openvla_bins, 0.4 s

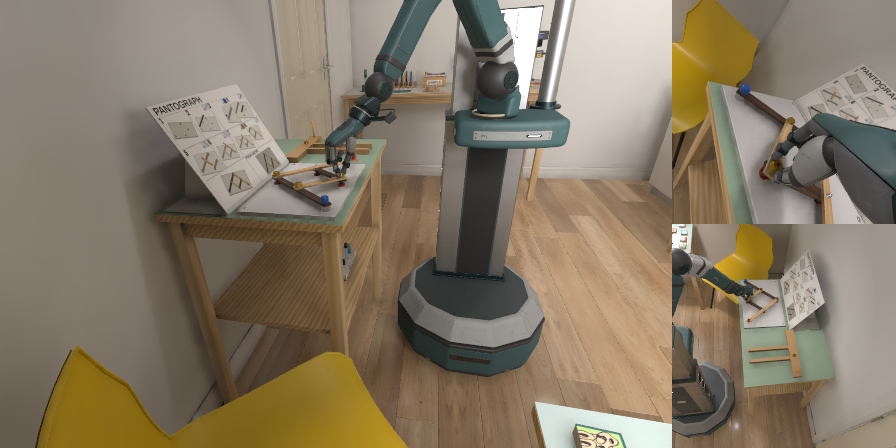R 13 -144 982, 1 90 44, -93 17 -33, 0, tips 6 36 125, 23 57 126, 7 44 70. Base. Camera 1174, -7 -89 -46

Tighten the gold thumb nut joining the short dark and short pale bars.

128 128 128 128 128 128 0 131 128 127 126 129 128 128 128 128 128 128 128
